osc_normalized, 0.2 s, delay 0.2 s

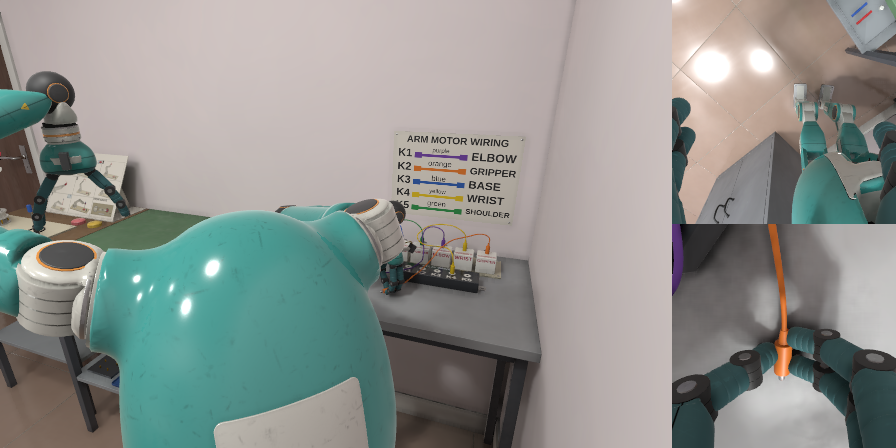R 354 -480 836, 0 1 -100, -100 -1 0, 5, tips 0 -13 145, 12 10 146, -12 10 146. L 366 244 1179, 0 0 -100, 0 -100 0, 126, tips 0 75 145, 12 -74 147, -12 -74 147. Base. Camera -541 104 1453, 85 -39 -36, -42 -91 -1

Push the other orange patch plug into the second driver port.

[-0.001, -0.061, 0.184, -0.020, -0.046, -0.162, 1.00, 0.000, 0.000, 0.000, 0.000, 0.000, 0.000, 0.000, 0.000, 0.000, 0.000, 0.000, 0.000, 0.000, 0.000, 0.000, -1.00, 0.000, 0.000, 0.000, 0.000, 0.000, 0.000, 0.000, 0.000, 0.000, 0.000, 0.000, 0.000]
